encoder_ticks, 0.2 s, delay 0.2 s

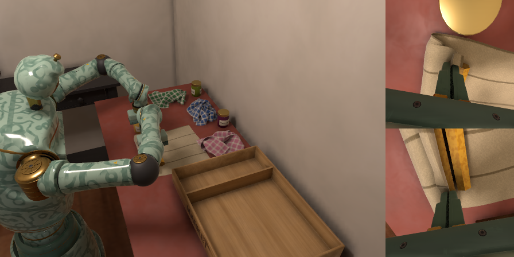R joints 113 27 -94 105 -118 106 -46, 495 -82 49, 1 -1 -100, 100 0 1, 2. L joints 114 30 -96 106 130 -104 18, 496 99 50, 0 0 -100, 100 -1 0, 2. Torso joints 195. Base. Camera 308 -1020 906, 28 75 -60, 93 -36 -1
3331,2351,973,3241,705,3255,1527,2,3349,2387,951,3256,3522,869,2249,2,195,0,0,2048

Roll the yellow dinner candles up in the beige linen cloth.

3331,2339,966,3199,708,3251,1499,3,3342,2376,954,3216,3522,861,2224,3,195,0,0,2048
